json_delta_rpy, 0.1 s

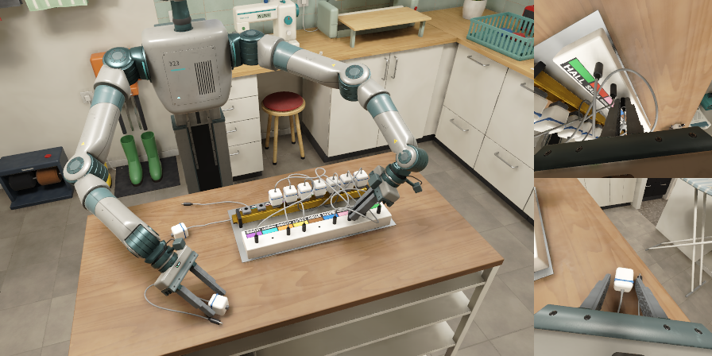R 845 -86 27, 41 57 -71, 81 -59 0, 57. L 691 398 74, -15 -56 -82, 97 -26 -1, 11. Base. Camera 1502 -71 949, -77 18 -62, 27 96 -5

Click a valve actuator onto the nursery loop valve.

{"right": {"position": {"x": 0.1, "y": 0.0, "z": -0.3}, "grip": 0.13}, "left": {"grip": 0.00}}
